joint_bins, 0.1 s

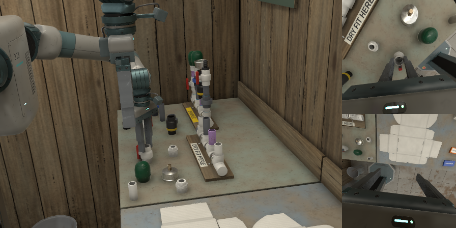R joints -16 134 26 130 127 -67 49, 418 -314 397, 0 0 -100, 0 -100 0, 128. L joints 69 45 -91 127 68 -86 43, 450 193 66, 0 0 -100, -64 -77 0, 34. Torso joints 764. Base. Camera 440 -1114 682, 8 93 -36, 99 -11 -6

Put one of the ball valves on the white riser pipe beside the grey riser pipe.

128 128 128 128 128 128 128 255 131 129 130 129 132 126 127 48 128 128 128 128
